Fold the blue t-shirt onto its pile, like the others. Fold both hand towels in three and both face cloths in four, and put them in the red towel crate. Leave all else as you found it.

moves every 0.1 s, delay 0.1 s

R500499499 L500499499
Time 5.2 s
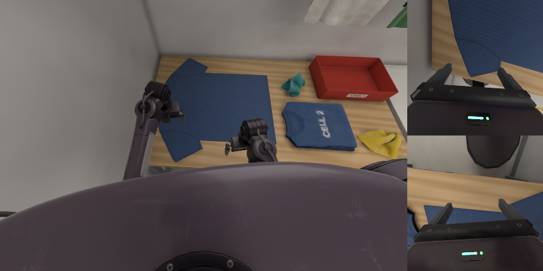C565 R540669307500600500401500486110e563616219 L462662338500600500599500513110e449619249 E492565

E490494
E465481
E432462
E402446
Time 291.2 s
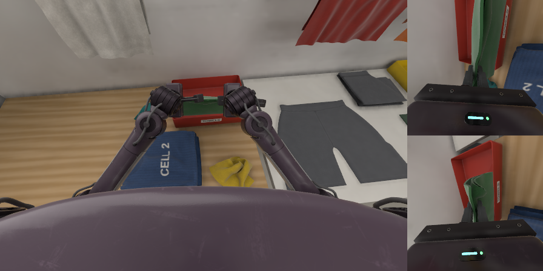C562 R523627358495574567500567425010e577617254 L478627358506575566500566425009e424618254 E500562

Re492515505 Le507515505
Re492518506 L500498499e507517506
Re491519507 Le508519508
Re490520508 Le509519508
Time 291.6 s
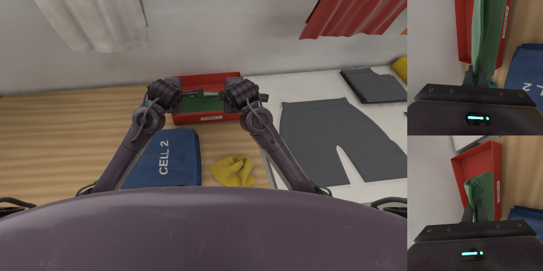C562 R523620358495574567500567425010e574618256 L478620358506575566500566425009e426618256 E500562

Re489520508 Le508519509
Re489519508 L500498499501500501500e508518510
Re490518509 Le507517509
Re492516509 Le508516508
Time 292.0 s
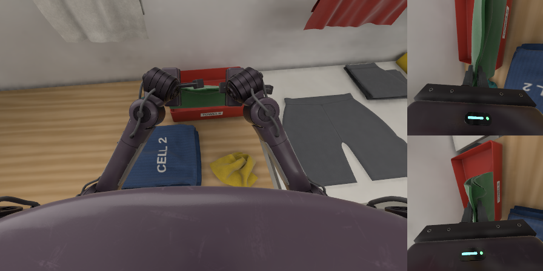C562 R523611358495574567500567425010e570618259 L478611358505574567500567425009e429618259 E500562

Re493513508 L500500499e507513508
Re494510507 Le505510506
R500500499e496507505 Le503507505
Re498504503
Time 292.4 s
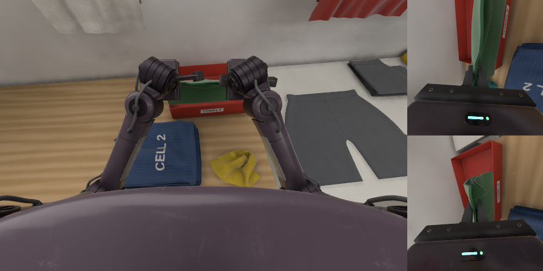C562 R523604358495574567500567425010e567617262 L478605358505574567500567425009e432617262 E500562

hold
hold
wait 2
E500491
E500470
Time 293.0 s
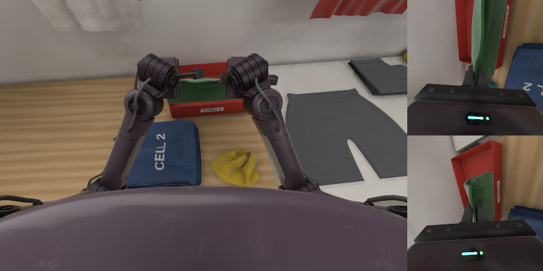C562 R523603358495574567500567425010e567617262 L478604358505574567500567425009e433617263 E500562

E500449
E500444
E500459
hold
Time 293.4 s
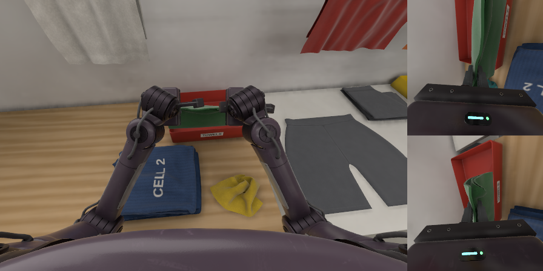C552 R523607355495574567500567425010e567620259 L478607356505574567500567425009e433620260 E500552

hold
hold
hold
hold
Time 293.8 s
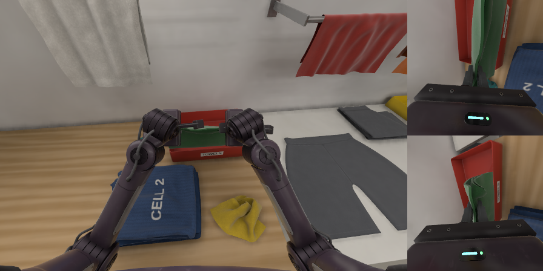C548 R523608354495574567500567425010e567622258 L478608355505574567500567425009e433622259 E500548

hold
L500500499
R500504498e499505501 L500505499e501505501
R500512498e499513501 L500512498e501513501
R501519499e500519501 L500518499e501519501
R501520500e499520501 L500519499e501521501
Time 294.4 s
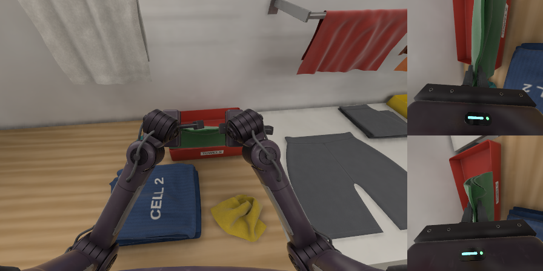C548 R523608354495574567500567425010e567621258 L478609355505574567500567425009e433621259 E500548

R500516499e498518502 L500516499e501518501
R500508498e499510502 L500509499e501511501
Le501503501
hold
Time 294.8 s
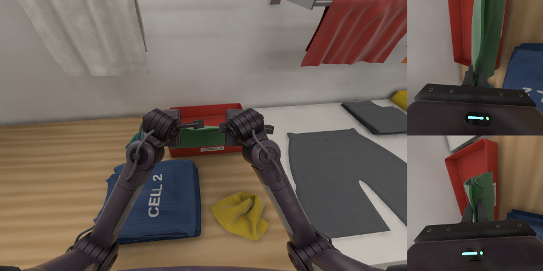C548 R523608354495574567500567425010e567622258 L478608355505574567500567425009e433622259 E500548

hold
hold
hold
hold
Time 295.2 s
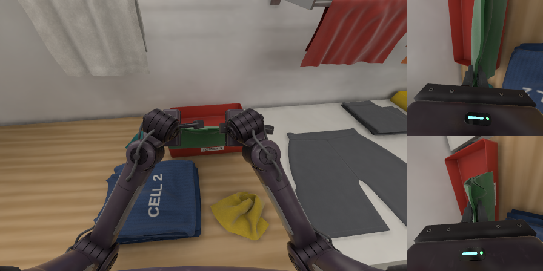C548 R523608354495574567500567425010e567622258 L478608355505574567500567425009e433622259 E500548

hold
R500499499
hold
hold
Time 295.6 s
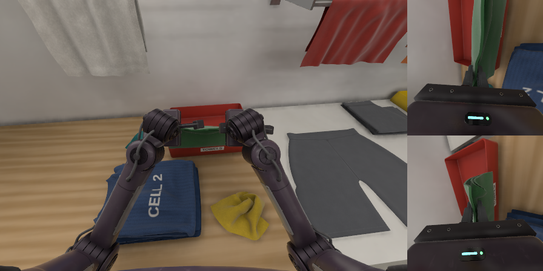C548 R523608354495574567500567425010e567622258 L478608355505574567500567425009e433622259 E500548

hold
R501499502 L500499501
R502499506501500500500 L502499504501500500500
R504500512501499500500 L504499510502499500500
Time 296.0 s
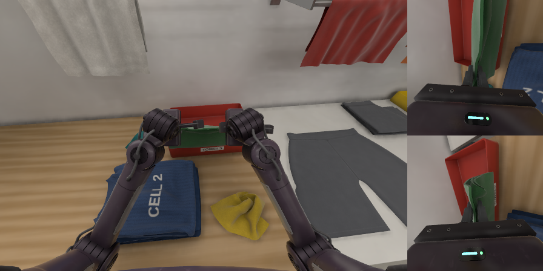C548 R523608355495574567500567426010e566622259 L478608355505574567500567426009e433622259 E500548

R506500518502498500500 L505499515502498501500
R507500524503498500500 L506499520502497501500
R508499528503498500500 L508500524503497500500
R508500531503498500500 L508500527503497500500
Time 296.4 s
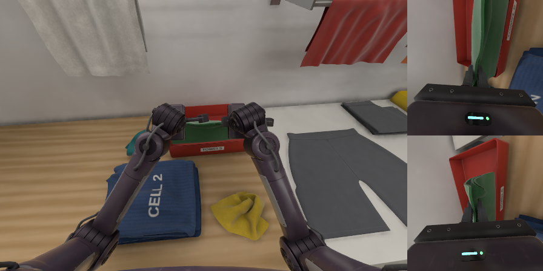C548 R526608365493573568503568427010e562622260 L480608363502573568502568427009e432619266 E500548

R507501531503498500500 L508501527503498501500
R507501531503498500500 L508501527503498501500
R506501531503498500500 L506501527503498500500
R505502531503498500500 L505501527503498500500
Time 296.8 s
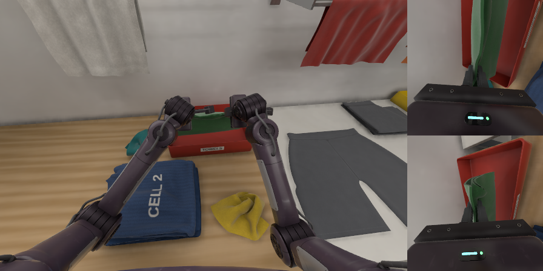C548 R529609379491571570505571429010e557619266 L484609376498571571504571429009e432614275 E500548

R504502530503498500500 L504502528503498500500
R502502530503498500500 L502502528503498500500
R500502530503499500500 L501502527503499500500e511491513
R500503529 L500503527503500500500e512491511
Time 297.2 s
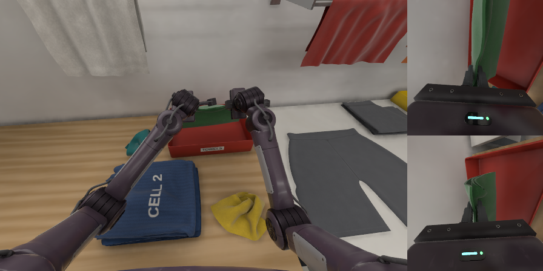C548 R530611393489568572507573432010e554615273 L485611389496568573506573432009e435608282 E500548

R499504529502500500500e496485519 L498504528503500500500
R497505531503500500500 L497505530
R496507533503500500500 L496507532502500500500
R496509534 L496509533503500500500
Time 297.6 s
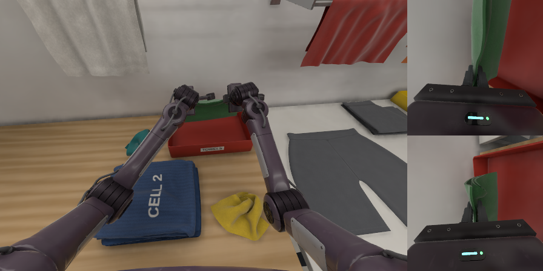C548 R529614407488567574507575434010e553609282 L484614402496567574506574433009e440604287 E500548

R496511533502500500500 L496512533
R496513529 L497514530502500500500
R497516525502500500500 L497516526
R498518519 L498518519
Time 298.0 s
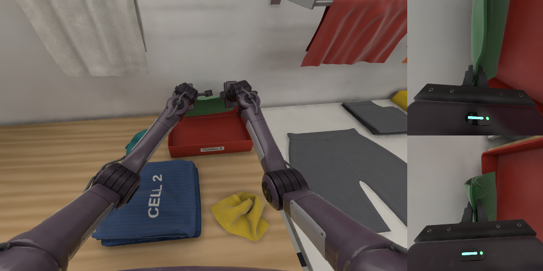C548 R527620422488565575507576435010e552598291 L483620417495565576506576435009e445597293 E500548

R499520513 L499521513
R499525508498501499500 L500526507498499500500
R500529502494502498500 L500529502495498500500
R502526489491502497500 L500526490491499500500
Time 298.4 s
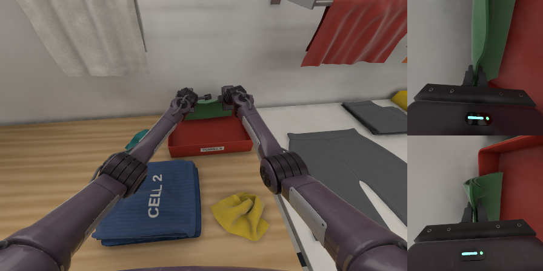C548 R526631428489567573507574433010e550589297 L482631423495567574507574433009e451591297 E500548

R503521477489501497500 L501521478488499500500
R504519470487501497500 L502519471487499499500
R504518469486500498500 L503519470486500499500
R504520470486500498500 L502520471486500499500
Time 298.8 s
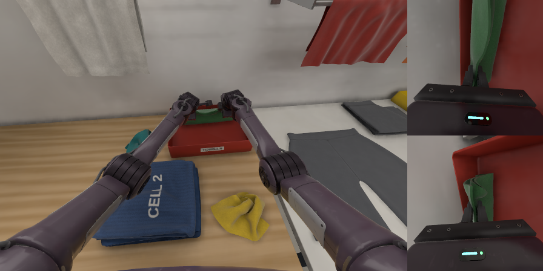C548 R527641420494579561508561421010e549589297 L483641414494579561508561421009e453591296 E500548

R504520472487500498500 L503520472487500499500
R503519473488500499500 L502520473488500499500
R503518474489500499500 L502518474489500499500
R502514477491500499500 L502514477491500499500
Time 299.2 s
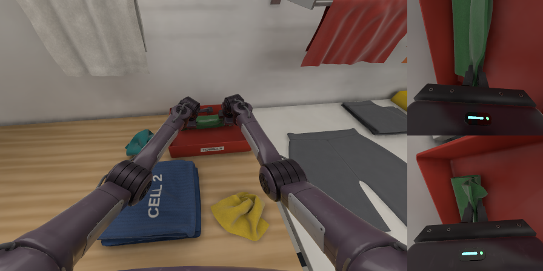C548 R529651408495589545509545411010e550593294 L485650403495589545509546411009e453595294 E500548

R502511481493500499500 L501511481493500499500
R502507486495500499500 L500507487495500499500
R501504491497500500500 L499504492496500500500
R500501495498500500500 L499501495
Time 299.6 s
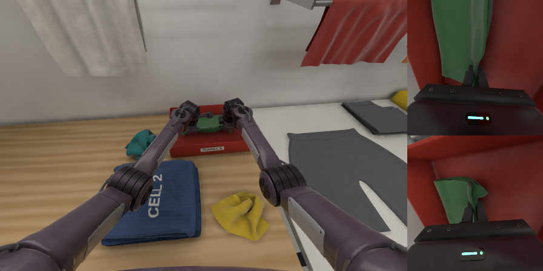C548 R530655402496593537510537408009e550596293 L485655397497593537509537408009e454598292 E500548

R500499497 L500499497499499500500
hold
hold
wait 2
R500498497 L498498498
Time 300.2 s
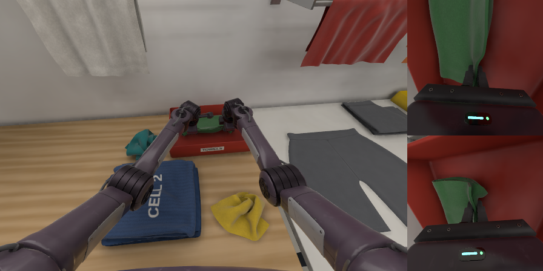C548 R530656401496593536510536407009e550596293 L485655396496593536510536407009e454597292 E500548

L498498497
hold
hold
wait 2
R500500494 L499500495
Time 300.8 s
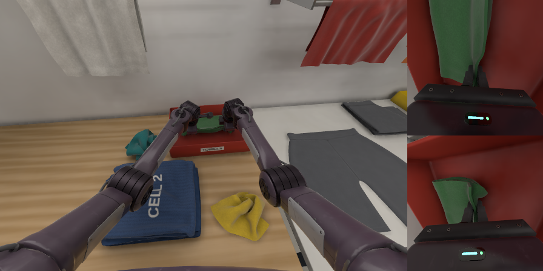C548 R530656401496593536510536407009e550596292 L485655396496593536510536407009e454598292 E500548

R501501491 L500501491
R501502490 L500502490
R501501491 L500502491
Re497501498 L500501494
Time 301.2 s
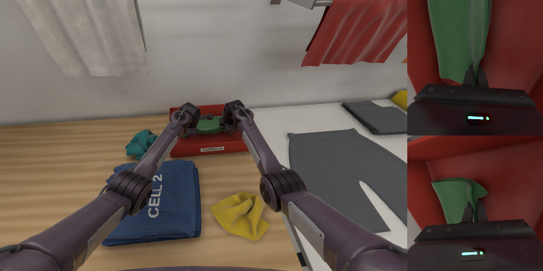C548 R530656399496593536510536407009e551600290 L485656394496593536510536407009e453600290 E500548

R500499497
hold
hold
R501499498500500500531 L500499498500500499531
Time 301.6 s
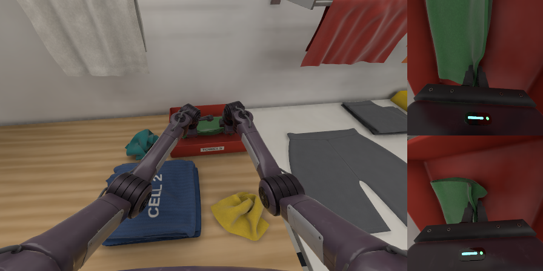C548 R530656398496593536510536407009e550601289 L485656393496593536510536407009e453601289 E500548

hold
hold
hold
hold
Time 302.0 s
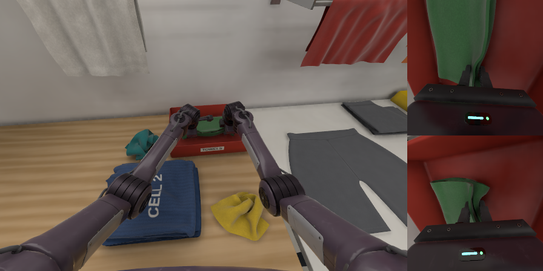C548 R530657398496593536510536407028e550601289 L485657393497593536510536407027e452602289 E500548

hold
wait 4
R499499499 L500499499
hold
hold
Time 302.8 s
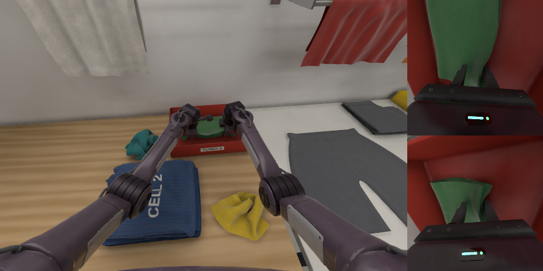C548 R530657398496593536510536407040e550601289 L485657393497593536510536407040e453602289 E500548

hold
R501497496499500500500 L500496496499500500500
R501493493498500499500 L500493494497500500500
R501488490497500499500 L500488490496500500500
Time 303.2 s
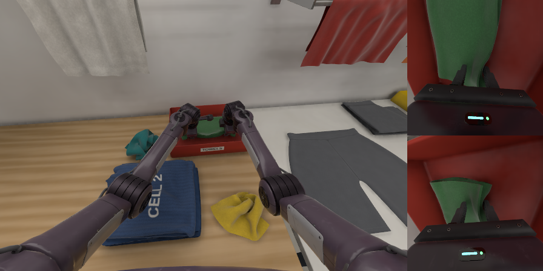C548 R530656397496594535510535407040e550601289 L485656392497594534510535407040e453602289 E500548

R501483488496500500500 L501482488497500500500
R501479488499500500500 L501479487499500500500
R501477489502500500500 L501478489502500500500
R501476490504500500500 L500477491504500500500
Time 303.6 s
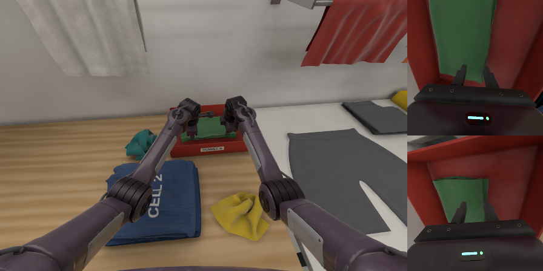C548 R530648393497595532510532406040e550603287 L486648388497595532510532406040e453603287 E500548

R501475492505500501500 L500476492505500501500
R501476492506500501500 L500476492506500501500
R501477492508500501500 L500477492508500500500
R500477492510499502500 L500476492511500500500
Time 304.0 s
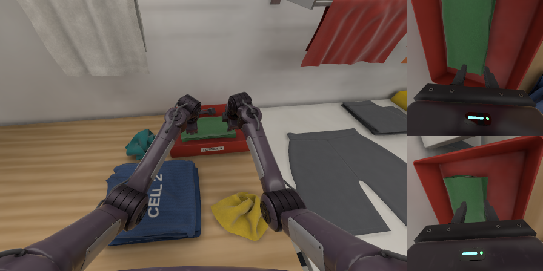C548 R531638390496591540509541409040e551608282 L486638385496591540510541409040e450607283 E500548

R500476492512499503500 L500476492512501501500
R501477492513499503500 L500477492513501500500
R501480493513499503500 L500479493513501500500
R500485495510499502500 L500485495510501500500
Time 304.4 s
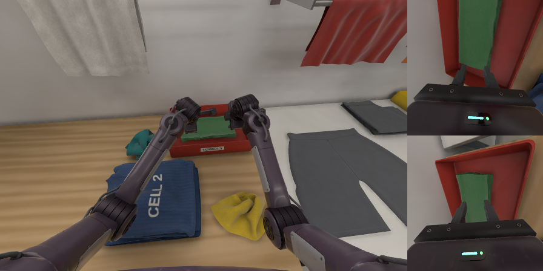C548 R531628387491582557509557418040e553615274 L486628382497582557509557418040e442611279 E500548

R500490497507500501500 L500491497507501500500
R500495499 L501496498
L500498499501500500500
hold
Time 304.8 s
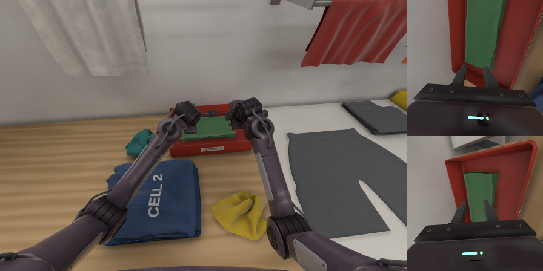C548 R531624386490577563508564424040e555617269 L487624381497577564508564424040e436612278 E500548

hold
R500499498 B500501500
B497507502
B493517505
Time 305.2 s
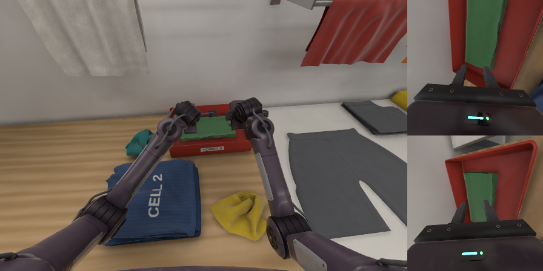C548 R531624386490577563508564424040e554617269 L486624381497577564508564424040e436612278 E500548

B488529508
B483539512
B479548515
L498499498 B477553516
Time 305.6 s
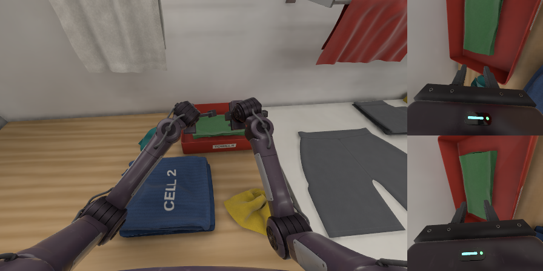C548 R530624385490577563508564424040e556617269 L485624380497577564508564424040e438612278 E500548

B476556516
B476556516
B477554516
B479548515
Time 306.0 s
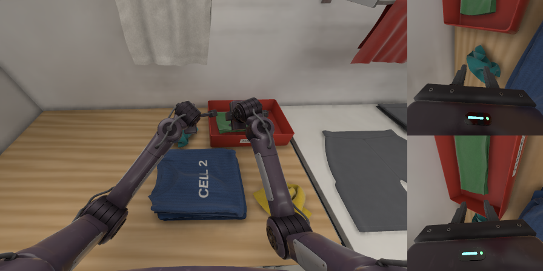C548 R531624386490577563508564424040e558617270 L487624381497577564508564424040e440612279 E500548

B482541512
B486531509
B491520506
B496509503
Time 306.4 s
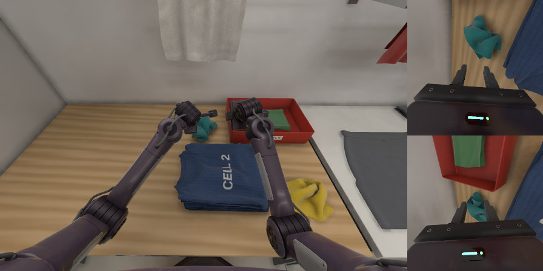C548 R532624386491577563508564424040e558617270 L487624381497577564508564424040e439612279 E500548

hold
hold
hold
hold
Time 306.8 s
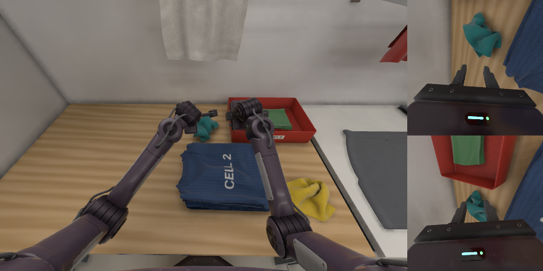C548 R531625386490577563508564424040e554617269 L487624381497577564508564424040e435612278 E500548

hold
hold
hold
hold
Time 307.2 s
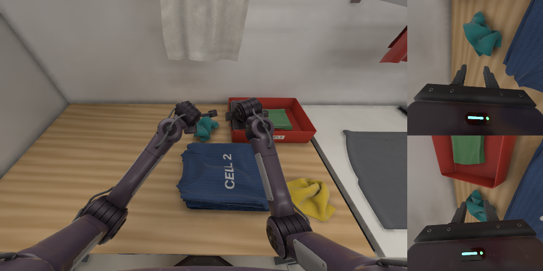C548 R531624386490577563508564424040e555617269 L487624381497577564508564424040e436612278 E500548

hold
hold
E500489
E500473
E500465
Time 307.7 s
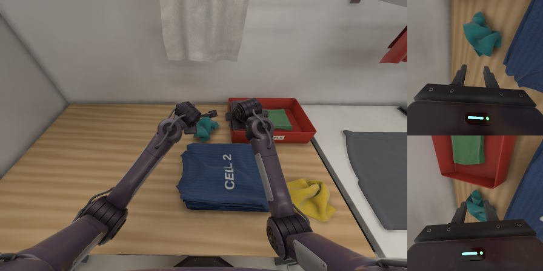C547 R531624386490577563508564424040e555618269 L487624381497577564508564424040e436612278 E500547

E500473
hold
hold
hold
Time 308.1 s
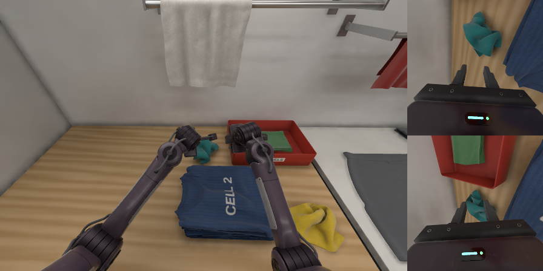C541 R531627384490577563508564424040e554620268 L487627379497577564508564424040e436615276 E500540

hold
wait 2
R499498498501500500539 L499498499501501499540
R498496498503500501500 L497496500503502499500
R497494498506501502500 L494494500506504498500
